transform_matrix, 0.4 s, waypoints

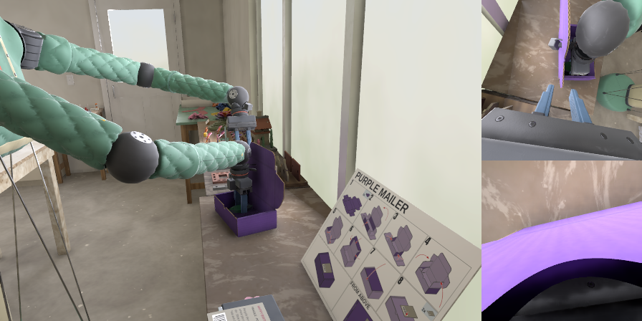R 806 181 22, 0 0 -100, 36 -93 0, 47. L 832 314 216, 7 -50 -86, -99 -16 1, 31. Base. Camera 779 -999 560, 3 96 -29, 100 -4 -4
right matrix: 0.933 0.359 0.000 0.806 0.359 -0.933 0.001 0.181 0.000 0.000 -1.000 0.022; gripper: 0.047
left matrix: 0.141 -0.988 0.067 0.832 -0.854 -0.155 -0.497 0.314 0.502 0.013 -0.865 0.216; gripper: 0.031
base: 0.000 0.000 0.000

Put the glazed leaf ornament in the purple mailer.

right matrix: 0.933 0.360 0.000 0.807 0.360 -0.933 0.001 0.181 0.001 -0.001 -1.000 0.017; gripper: 0.062
left matrix: 0.141 -0.988 0.066 0.831 -0.854 -0.155 -0.497 0.313 0.501 0.014 -0.865 0.216
